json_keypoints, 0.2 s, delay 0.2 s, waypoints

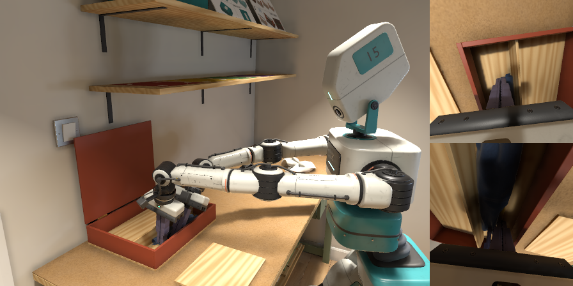R 665 137 25, 29 46 -84, -93 35 -13, 1. L 699 163 32, 15 -18 -97, 92 -34 21, 3. Base. Camera 370 1040 596, 16 -96 -25, -99 -17 -1
{"right": {"points": [630.2, 82.0, 125.9, 674.8, 133.8, 26.8, 655.7, 140.9, 24.1]}, "left": {"points": [681.0, 184.7, 148.5, 709.9, 158.8, 34.4, 689.1, 166.5, 29.7]}, "base": [0.0, 0.0, 0.000]}

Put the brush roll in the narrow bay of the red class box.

{"right": {"points": [630.5, 81.8, 125.2, 677.3, 132.4, 26.2, 653.9, 141.1, 22.8]}, "left": {"points": [684.6, 193.7, 149.0, 713.5, 167.3, 34.9, 691.7, 175.3, 30.0]}, "base": [0.0, -0.1, 0.000]}
